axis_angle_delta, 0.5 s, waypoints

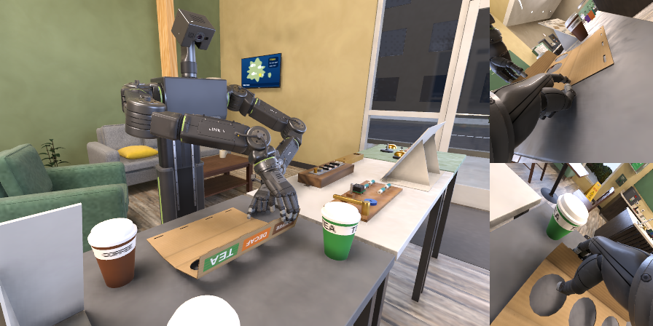R 620 -9 89, -5 0 -100, 99 11 -5, 49, tips 13 9 105, 18 70 106, 4 71 105, -11 71 102, -23 73 92. L 443 54 -15, 17 -28 -94, -51 80 -33, 0, tips 27 -66 79, 25 -99 99, 5 -34 54, -8 -32 49, -18 -32 46. Base. Camera 1048 -442 387, -78 57 -26, 59 81 0

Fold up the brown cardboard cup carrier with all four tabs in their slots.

right position: -8.2 -0.9 9.3; rotation: 0.01 0.10 0.99 0.9; gripper: 4.7; thumb: 0.0 -0.1 0.0; index: 0.0 -0.4 0.0; middle: 0.0 -0.1 0.0; ring: 0.0 -0.2 0.0; little: 0.0 -0.1 0.0
left position: -0.1 0.1 -0.7; rotation: 0.90 0.31 0.30 2.3; thumb: 0.1 0.0 0.1; index: -0.3 2.0 0.7; middle: 0.0 0.1 0.0; ring: 0.0 0.0 0.0; little: 0.0 0.0 0.0
base: 0.0 0.1 0.0
